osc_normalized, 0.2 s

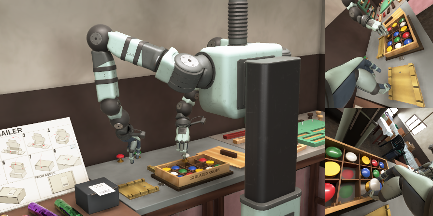R 363 -7 857, 0 -1 -100, -71 71 -1, 18, tips 13 18 105, 13 61 105, 6 37 57, -8 35 51. L 324 261 912, -1 1 -100, -61 79 1, 24, tips 13 -14 105, 13 -64 105, 5 -36 62, -8 -34 55. Base. Camera -992 1035 1451, 80 -55 -22, -57 -82 -3

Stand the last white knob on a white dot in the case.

[-0.001, 0.005, -0.099, -0.020, -0.035, 0.004, 0.91, 0.000, 0.000, 0.000, 0.000, 0.000, 0.000, 0.000, 0.000, 0.000, 0.000, 0.000, 0.000, 0.000, 0.000, 0.000, 0.000, 0.000, 0.000, 0.41, 0.000, 0.000, 0.000, 0.000, 0.000, 0.000, 0.000, 0.000, 0.000, 0.000, 0.000, 0.000, 0.000, 0.000, 0.000]
